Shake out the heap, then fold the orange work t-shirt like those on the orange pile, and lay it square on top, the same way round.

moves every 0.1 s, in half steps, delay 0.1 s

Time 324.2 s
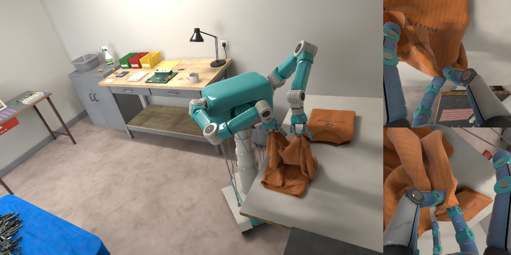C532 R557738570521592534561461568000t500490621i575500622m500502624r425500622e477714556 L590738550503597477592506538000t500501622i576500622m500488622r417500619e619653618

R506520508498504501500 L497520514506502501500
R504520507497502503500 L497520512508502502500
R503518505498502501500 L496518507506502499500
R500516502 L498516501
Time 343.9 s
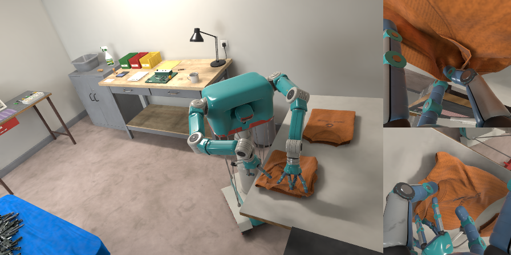C532 R522760523521595523572469562037t500475624i596500608m500525623r407500611e453721554 L564781503481588456568544559000t500502623i580500620m500497627r425500622e596702586

L491504487493498502500
L493506488495498503500
L493508488496498501500
L494508490496496501500
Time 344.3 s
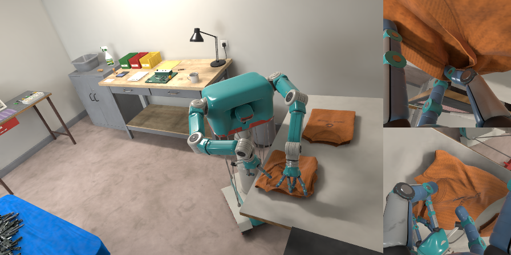C532 R522760523521595523572469562037t500475624i596500608m500525623r407500611e453721554 L562783499481586452567547557000t500502623i580500620m500497627r425500622e594706586

L494510490495496503500
L494512490495498503500
L496514493496498501500
L496514493496498501500
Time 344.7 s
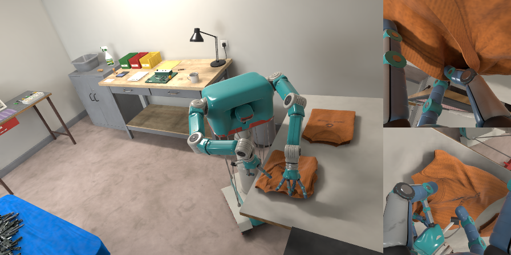C532 R522760523521595523572469562037t500475624i596500608m500525623r407500611e453721554 L561785497480584450565549557000t500502623i580500620m500497627r425500622e592710586

L497508497
hold
hold
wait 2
L500500500t500473477i504500498m500544458r499500500
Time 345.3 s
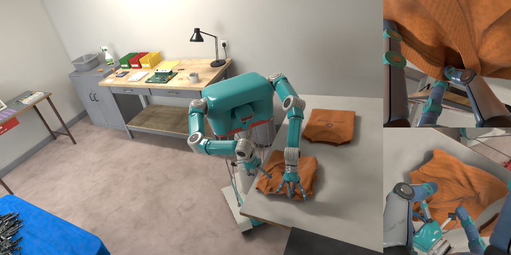C532 R522760523521595523572469562037t500475624i596500608m500525623r407500611e453721554 L560788496480583448565551557000t500502623i580500620m500497627r425500622e591712585

L499504498t500489489i510500494m500526479r491500496
L497504497t500511499i513500490m500500493r486500492
L497502497t500523501i509500493m500479498
L498498500t500521501i507500495m500473498r489500492
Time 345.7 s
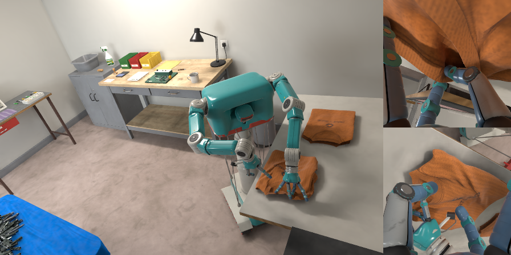C532 R522760523521595523572469562037t500475624i596500608m500525623r407500611e453721554 L560789495480583448565551557000t500508621i588500615m500496624r415500617e590715586

L497496503t500515500m500479499r491500493
L497494503t500504500m500492499
L497492503t500499500i504500496m500499500
L497492503m500501501
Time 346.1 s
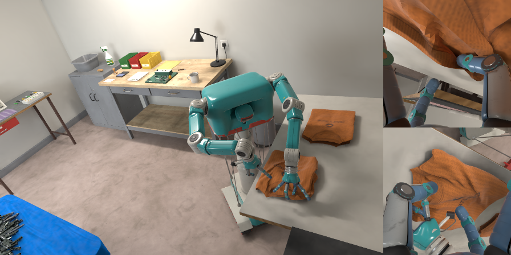C532 R522760523521595523572469562037t500475624i596500608m500525623r407500611e453721554 L559789495480583448565551557037t500526623i593500611m500475622r405500610e590714585

L497490503r499500499
L497486505
L497482505500500498500i501500499
L496476507500502498500
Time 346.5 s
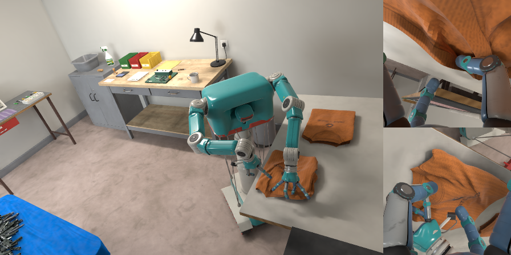C532 R522760523521595523572469562037t500475624i596500608m500525623r407500611e453721554 L559787496481583448565551557035t500524623i596500609m500476623r404500609e590712585

L494470507
L498466508500502498500
L498466510500502498500
L500468510500502498500
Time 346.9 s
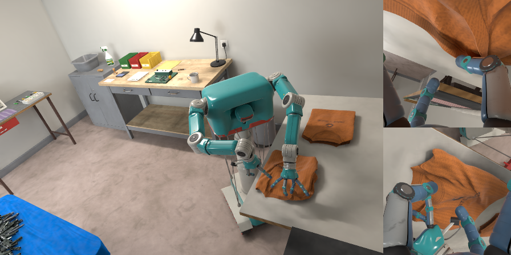C532 R522760523521595523572469562037t500475624i596500608m500525623r407500611e453721554 L558781497481584449566550556035t500524623i596500608m500476623r404500608e591705586

L500468508500502498500
L504470509503504497500
L505474512503508497500
L507474512503508497500
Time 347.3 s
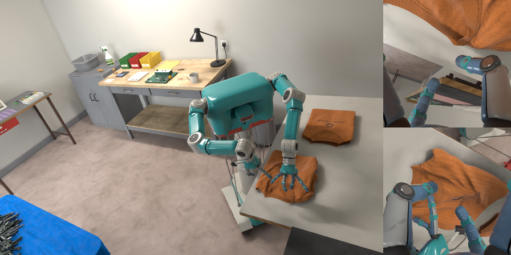C532 R522760523521595523572469562037t500475624i596500608m500525623r407500611e453721554 L558775499482585450569547555035t500524623i596500608m500476623r404500608e593699586

L511474515503506497500
L514474520503506495500
L518474521503508495500
L518476525505508497500
